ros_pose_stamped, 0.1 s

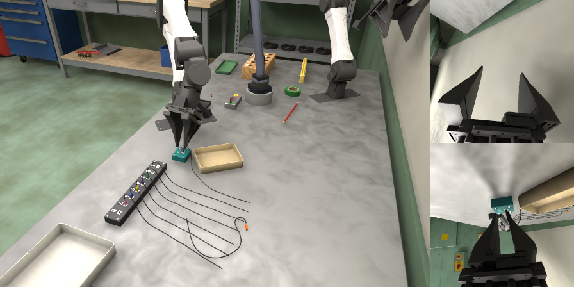R 244 -362 38, 48 -45 -76, 66 75 -3, 21. L 298 245 297, 82 -18 -54, 10 98 -18, 75. Camera 980 -538 542, -78 29 -56, 34 94 1
right_pose: {position: {x: 0.2436, y: -0.3622, z: 0.0376}, orientation: {x: 0.326, y: 0.879, z: -0.134, w: 0.321}}
right_gripper: {position: 0.0214}
left_pose: {position: {x: 0.2979, y: 0.2445, z: 0.2968}, orientation: {x: 0.002, y: 0.877, z: -0.103, w: 0.470}}
left_gripper: {position: 0.0750}

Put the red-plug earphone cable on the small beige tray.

right_pose: {position: {x: 0.2483, y: -0.3635, z: 0.0323}, orientation: {x: 0.326, y: 0.878, z: -0.133, w: 0.326}}
right_gripper: {position: 0.0216}
